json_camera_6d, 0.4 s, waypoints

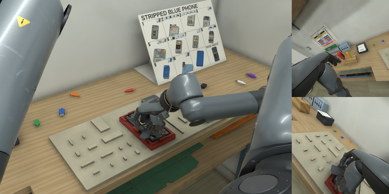R 6 108 940, -4 84 55, -77 -38 52, 9, tips 17 28 108, 25 62 109, 6 44 67, -13 41 60. L -259 12 447, 0 84 55, 90 24 -36, 96, tips 17 13 122, 29 -106 123, 6 -107 125, -18 -107 121. Base. Camera 662, 1 -84 -55
{"right": {"position": [0.006, 0.108, 0.940], "rotation": [-0.638, 0.402, -0.657, -0.769, -0.376, 0.517], "gripper": 0.009, "thumb": [0.017, 0.028, 0.108], "index": [0.025, 0.062, 0.109], "middle": [0.006, 0.044, 0.067], "ring": [-0.013, 0.041, 0.060]}, "left": {"position": [-0.259, 0.012, 0.447], "rotation": [0.434, -0.490, 0.756, 0.901, 0.241, -0.361], "gripper": 0.096, "thumb": [0.017, 0.013, 0.122], "index": [0.029, -0.106, 0.123], "middle": [0.006, -0.107, 0.125], "ring": [-0.018, -0.107, 0.121]}, "base": [0.000, 0.000, 0.000]}

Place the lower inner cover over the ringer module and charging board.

{"right": {"position": [0.037, 0.109, 0.958], "rotation": [-0.899, 0.241, -0.365, -0.437, -0.485, 0.757], "gripper": 0.006, "thumb": [0.018, 0.030, 0.106], "index": [0.025, 0.060, 0.108], "middle": [0.006, 0.044, 0.067], "ring": [-0.013, 0.041, 0.060]}, "left": {"position": [-0.259, 0.012, 0.447], "rotation": [0.434, -0.490, 0.756, 0.901, 0.241, -0.361], "gripper": 0.096, "thumb": [0.017, 0.013, 0.122], "index": [0.029, -0.106, 0.123], "middle": [0.006, -0.107, 0.125], "ring": [-0.018, -0.107, 0.121]}, "base": [0.000, 0.000, 0.000]}
